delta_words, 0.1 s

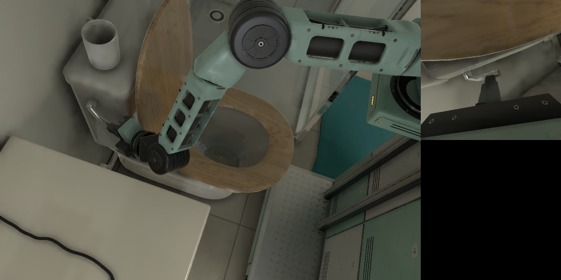R -154 847 434, -68 50 54, 40 87 -30, 0. Camera 1548, 11 89 44, 99 -13 0

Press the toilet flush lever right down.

R left 2 down 2 away 1 tipaway 0
